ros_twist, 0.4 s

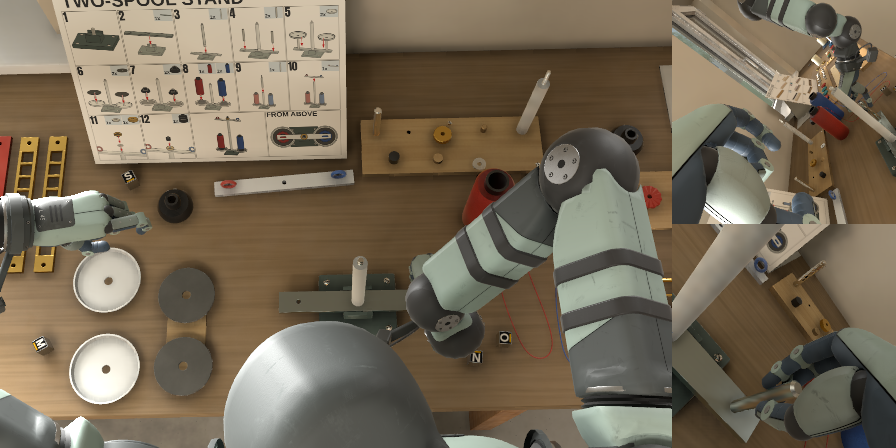R 370 -90 854, 0 0 -100, 100 4 0, 7, tips 12 28 104, 20 49 105, 5 47 105, -9 35 47. L 383 278 1074, 9 -41 -91, -19 89 -42, 28, tips 13 -11 90, 13 -67 91, 5 -36 62, -8 -34 55. Base. Camera 77 30 1935, 35 0 -94, -3 -100 -1

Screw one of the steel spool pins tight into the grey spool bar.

right_twist: {linear: {x: 0.000, y: 0.000, z: -0.001}, angular: {x: -0.01, y: 0.01, z: 0.77}}
right_gripper: {position: 0.023}
right_thumb: {thumb_x: 0.002, thumb_y: -0.025, thumb_z: 0.000}
right_index: {index_x: 0.000, index_y: 0.017, index_z: 0.000}
right_middle: {middle_x: 0.000, middle_y: 0.025, middle_z: 0.001}
right_ring: {ring_x: 0.000, ring_y: -0.001, ring_z: 0.013}
left_twist: {linear: {x: 0.000, y: -0.001, z: 0.000}, angular: {x: 0.00, y: 0.00, z: 0.00}}
left_gripper: {position: 0.028}
left_thumb: {thumb_x: 0.000, thumb_y: 0.000, thumb_z: 0.000}
left_index: {index_x: 0.000, index_y: 0.000, index_z: 0.000}
left_middle: {middle_x: 0.000, middle_y: 0.000, middle_z: 0.000}
left_ring: {ring_x: 0.000, ring_y: 0.000, ring_z: 0.000}
cmd_vel: {linear: {x: 0.000, y: 0.000}, angular: {z: 0.000}}
